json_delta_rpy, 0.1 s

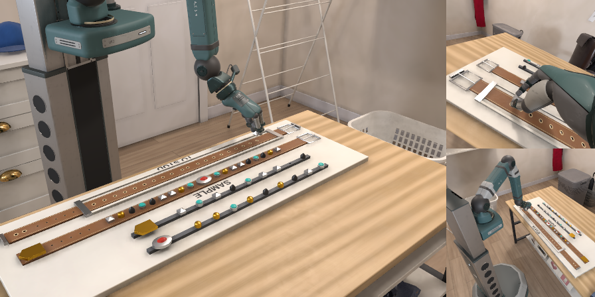R 566 123 780, 11 35 -93, 96 -27 1, 4, tips 15 33 125, 16 60 126, 6 44 70. Base. Camera 1165 -978 1382, -48 74 -47, 84 55 0

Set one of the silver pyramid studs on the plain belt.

{"arm": {"position": {"x": -0.3, "y": 0.1, "z": -2.8}, "grip": 0.00}}
